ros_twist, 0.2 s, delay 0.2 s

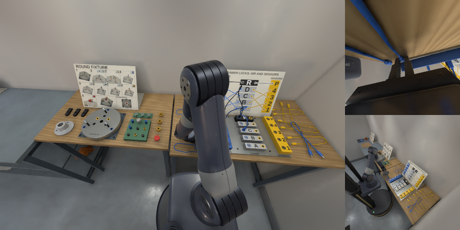R 325 -46 17, -1 -79 -61, 100 -1 -1, 13. Base. Camera 17 159 662, 63 4 -78, 6 -100 0

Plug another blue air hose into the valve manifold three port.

twist: {linear: {x: 0.003, y: -0.001, z: 0.031}, angular: {x: 0.00, y: 0.00, z: 0.00}}
gripper: {position: 0.000}
cmd_vel: {linear: {x: 0.000, y: 0.000}, angular: {z: 0.00}}
